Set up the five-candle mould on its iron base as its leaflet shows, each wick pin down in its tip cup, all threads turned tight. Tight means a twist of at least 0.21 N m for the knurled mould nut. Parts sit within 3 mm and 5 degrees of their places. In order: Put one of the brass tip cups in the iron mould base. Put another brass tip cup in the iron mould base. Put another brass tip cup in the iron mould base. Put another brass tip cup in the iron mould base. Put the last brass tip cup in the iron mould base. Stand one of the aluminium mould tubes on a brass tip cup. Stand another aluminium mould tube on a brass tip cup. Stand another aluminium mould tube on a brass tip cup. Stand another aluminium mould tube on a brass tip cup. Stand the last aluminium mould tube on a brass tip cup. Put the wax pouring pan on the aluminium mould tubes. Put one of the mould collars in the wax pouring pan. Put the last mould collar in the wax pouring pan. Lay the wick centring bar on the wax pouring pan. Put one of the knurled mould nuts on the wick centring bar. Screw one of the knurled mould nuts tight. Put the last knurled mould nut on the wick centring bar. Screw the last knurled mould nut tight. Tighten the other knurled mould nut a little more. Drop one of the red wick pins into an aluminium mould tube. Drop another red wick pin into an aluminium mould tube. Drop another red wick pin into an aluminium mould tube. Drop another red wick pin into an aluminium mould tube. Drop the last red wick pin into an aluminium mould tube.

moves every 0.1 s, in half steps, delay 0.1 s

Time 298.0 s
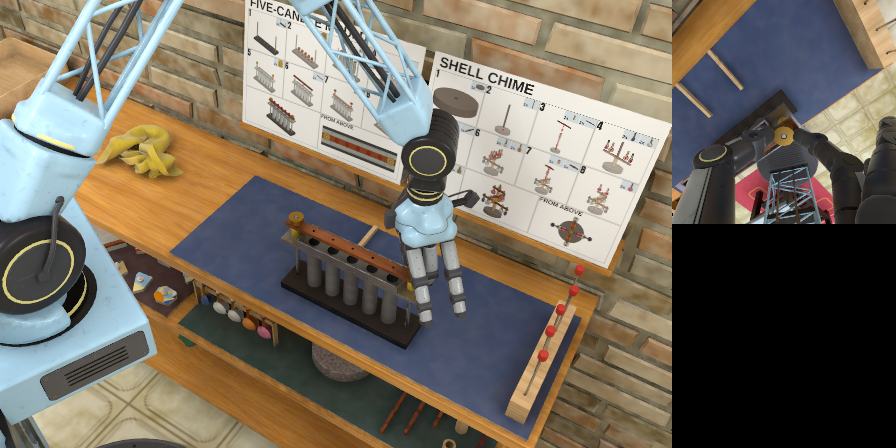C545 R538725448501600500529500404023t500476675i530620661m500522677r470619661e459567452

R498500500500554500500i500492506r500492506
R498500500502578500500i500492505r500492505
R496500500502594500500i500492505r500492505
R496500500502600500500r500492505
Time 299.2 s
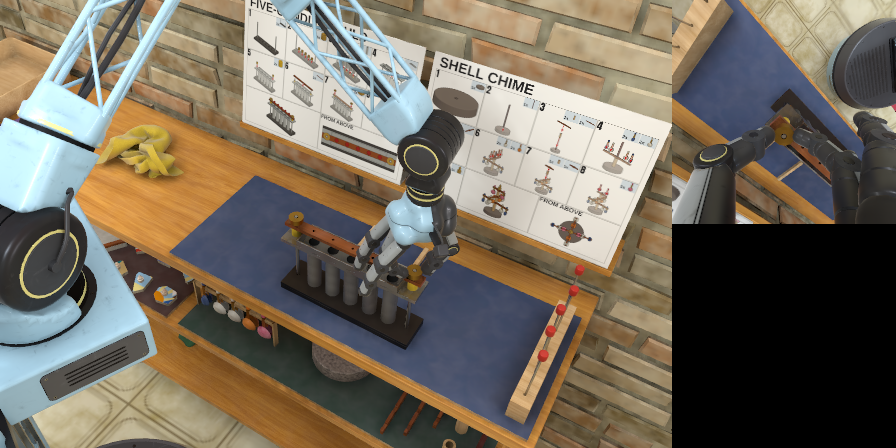C545 R538724448501600501401501490022t500476675i530598675m500521677r470595676e450582476

R498502498500592500500
R498502498502592500500
R498504498502592500500
R498504498502590500500
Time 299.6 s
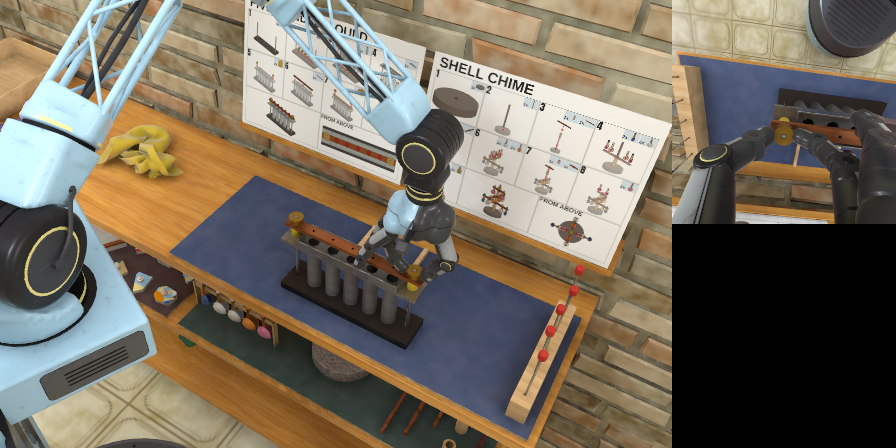C545 R538724448501600500416501554022t500476675i530596676m500521677r470594676e447590484

R498502498500588502500
R498504498500588502500
R498504498502588500500e504558532
R498502498502590500500
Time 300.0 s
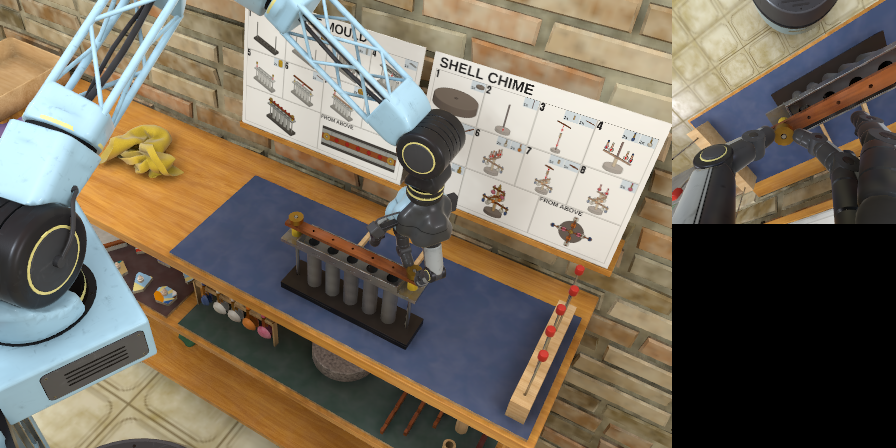C545 R538724448500600500465500594022t500476675i530596676m500522677r470594676e446597490

R498504496502590500500
R498504496500588500500
R498504496500588500500
R498504496502588500500
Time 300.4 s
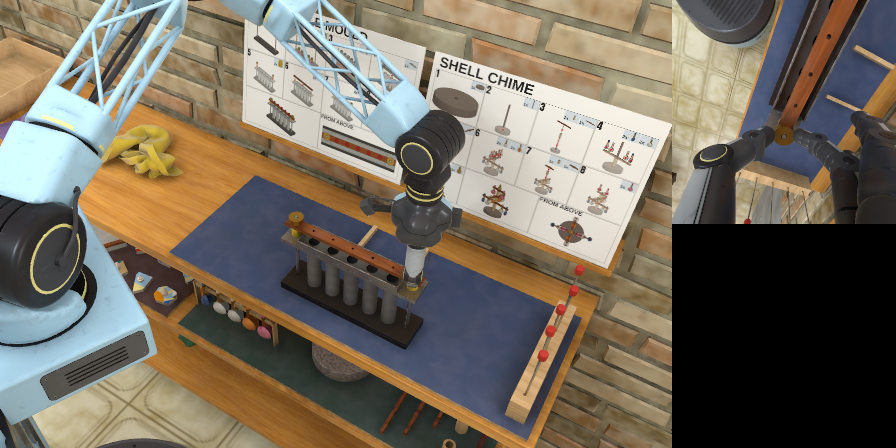C545 R538724448501600500528499596022t500476675i530596676m500522677r470594676e444604495

R498504496502590500500
R498504496502590502500
R498504496500588502500e509550518
R498504496500588500500
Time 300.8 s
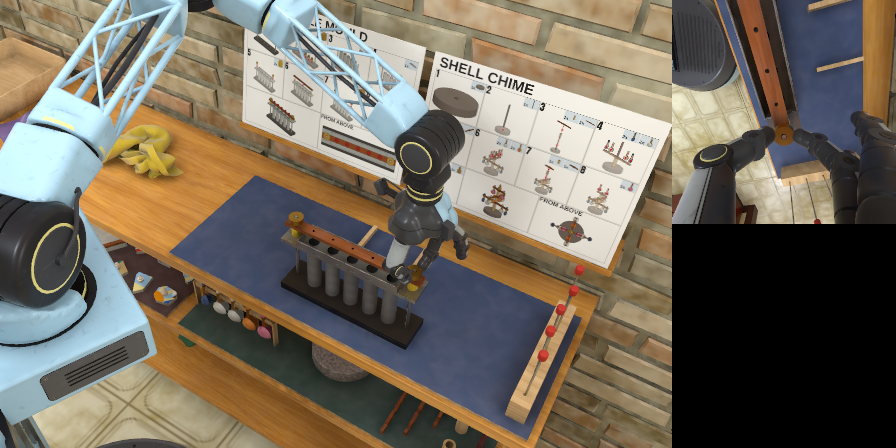C545 R538724448501600500580499560022t500476675i530596676m500522677r470594676e443610498

R496504496500566500500
R498504496502532500500
hold
R496504496500500500500
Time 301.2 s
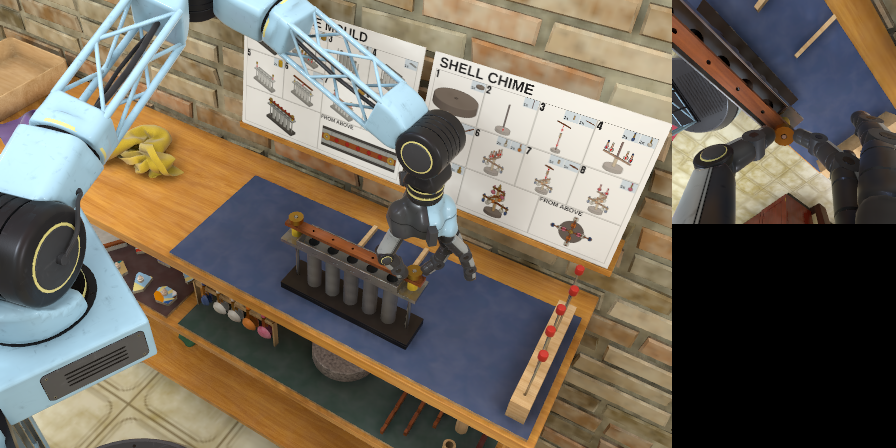C545 R538724448501600500598499518022t500476675i530596676m500522677r470594676e442615501

hold
Ri500499500m500484495
R498502496500496500500t500504499m500492498
R498502496500490500500t500499500i500501500m500499500
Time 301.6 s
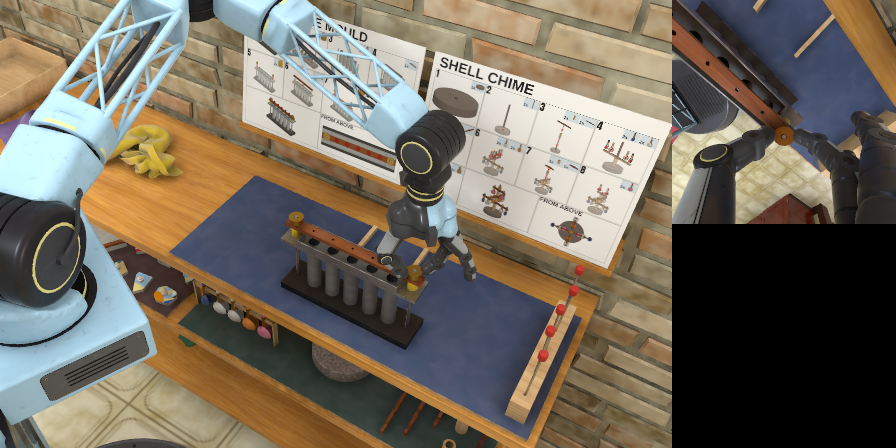C545 R538724448501600500598499518022t500476675i530595676m500522677r470594676e442615501

R498502496500480500500i500501500m500501500
R498500496500468500500t500499500
R496500496500450500500t500499500m500501500
R498500498498430500500t500498500i500503498m500501500r500504498
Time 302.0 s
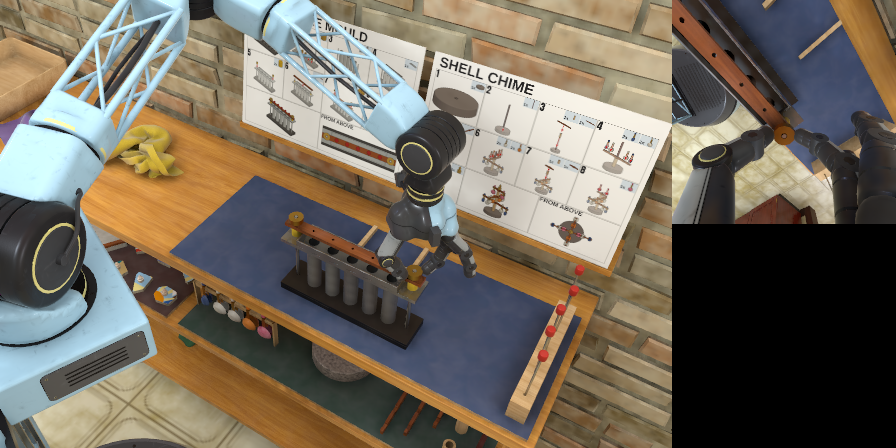C545 R538724448501600501595499531026t500475675i530596676m500524678r470594676e442613500

R498500498498418500500t500494500i500506497m500505500r500507497e516494491
R498500500498412500500i500516491m500505499r500515492
R498500498500412498500i500518489r500521488
R498500500500410498500i500516489m500502500
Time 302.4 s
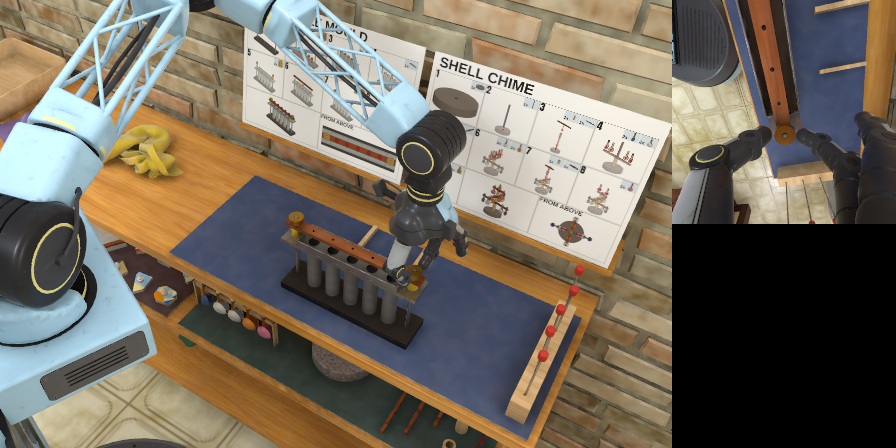C545 R538724448500600500565500576034t500470675i530602673m500528678r470601673e443609498

R498498498500410500500i500513490r500512491
R498500500498410500500i500510492r500509493
R500500500498412498500i500507494r500507494
R498500498498412498500
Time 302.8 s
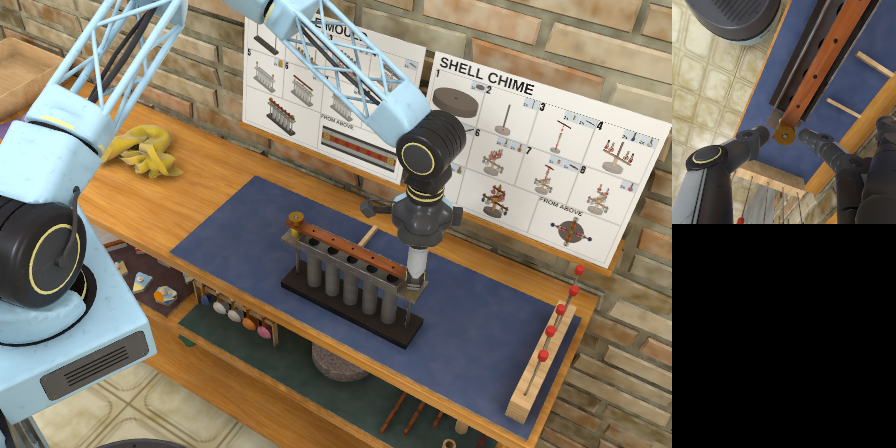C545 R538724448500600501506499600038t500468675i530621660m500530678r470619661e445601493

R498498498500412500500r500502498e517490485
R498500498498410500500i500501499
R498500500498410500500
R498500500500412498500
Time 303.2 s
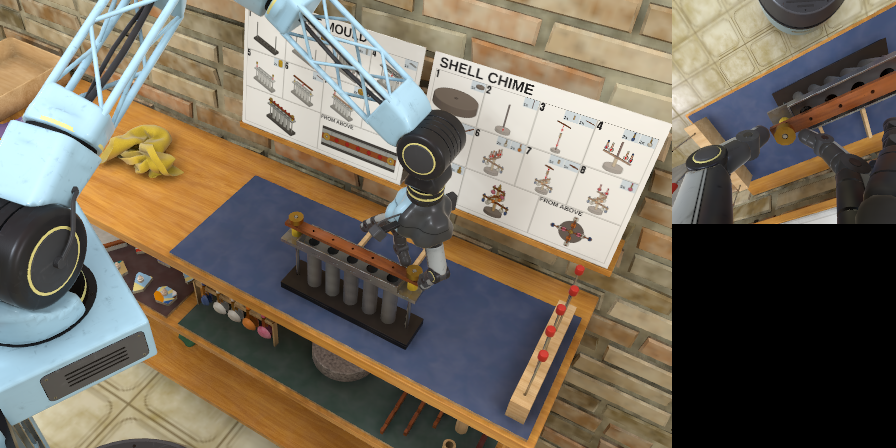C545 R538724448500600500445500583038t500468675i530624657m500530678r470624657e446595489

R498500500500416498500
R498504498500434498500
R498506500498454500500
R498504500500478500500
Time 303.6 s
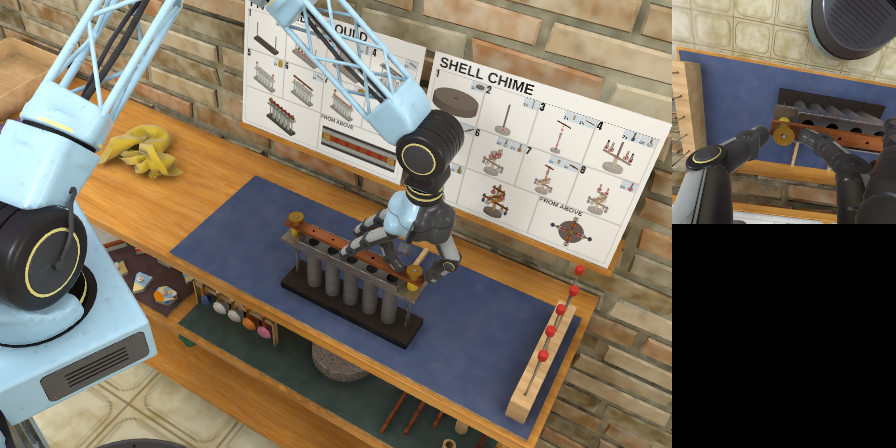C545 R538725448501600501408501539038t500468675i530624657m500530678r470624657e448589483

hold
hold
hold
Rt500501500m500499500
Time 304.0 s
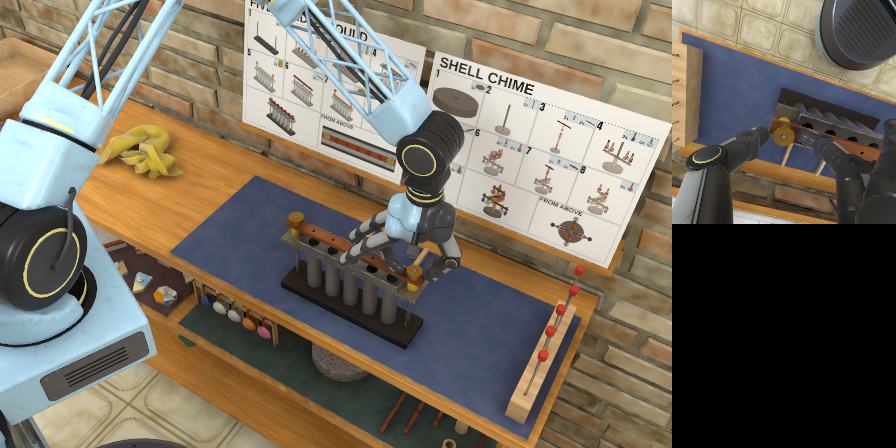C545 R538725448501600501405501530038t500468675i530624657m500530678r470624657e449588482

Rt500505500m500495500
Rt500508500m500492500
Rt500511500m500489500
Rt500501500m500499500
Rt500506497i500497503m500490496r500497503
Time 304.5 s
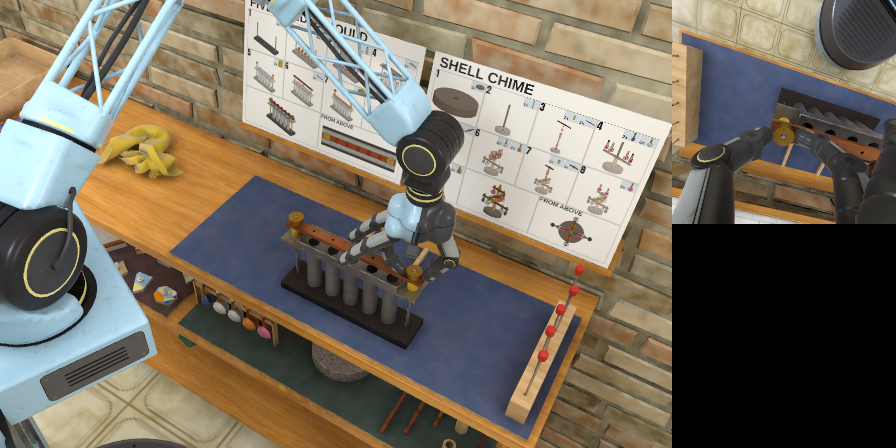C545 R538725448501600501405501530029t500473676i530624657m500525678r470624657e449588482

Rt500515493i500494505m500476489r500494505
Rt500524490i500493506m500465483r500493506
R498500498500504500500i500492506r500492506
R498500498500524500500t500523491i500492506m500466484r500492506
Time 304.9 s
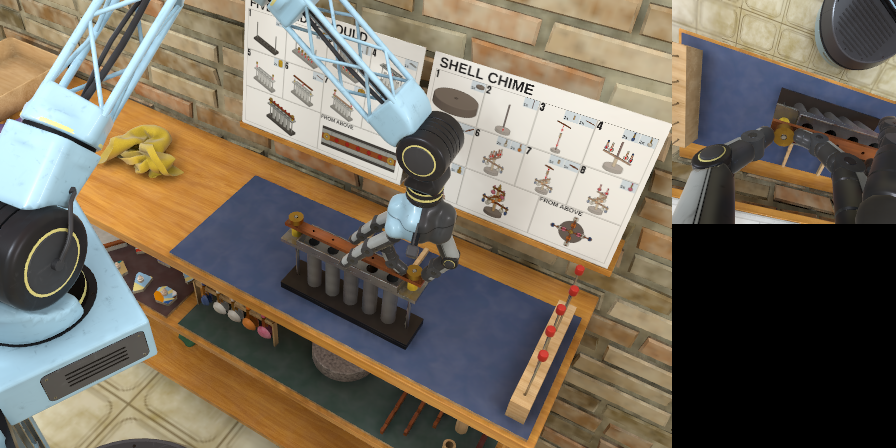C545 R538725448501600501405501530023t500475675i530620661m500522676r470620661e449588482

R498500498500548500500i500492506r500492506
R498500498500572500500i500492505r500492505
R498500498500586500500i500492505r500492505
R498500498502590500500i500492505r500492505
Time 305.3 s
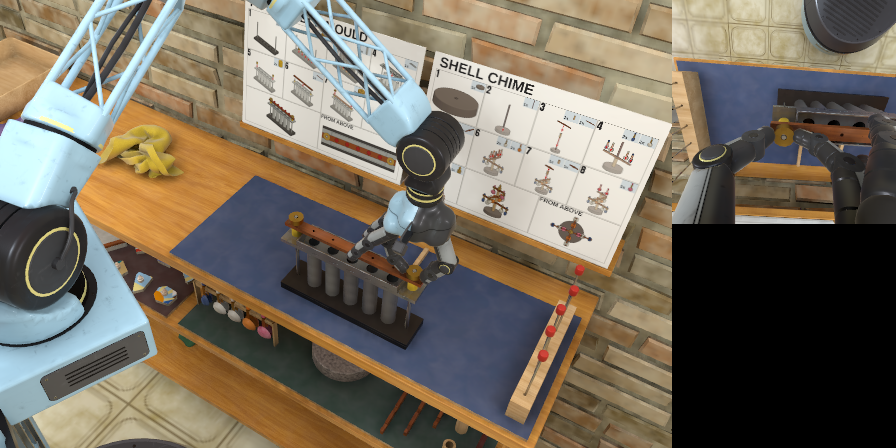C545 R538725448501600500418500558022t500476675i530611668m500521676r470611668e447592485

R498500498502590500500i500492505r500492505
R498500498502584500500i500492505r500492505
R498502498500572500500i500494503r500493504
R498504498500562500500
